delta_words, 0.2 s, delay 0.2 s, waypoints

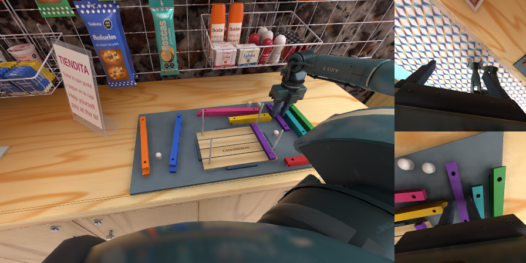R 326 438 533, 0 100 0, 99 0 17, 28. L -566 138 11, 0 100 0, 83 0 56, 110. Base. Head -34 46. Camera 474, 0 71 70, 100 0 0

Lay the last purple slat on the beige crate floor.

R down 7 tipaway 0 close 28 L right 0 B500500500
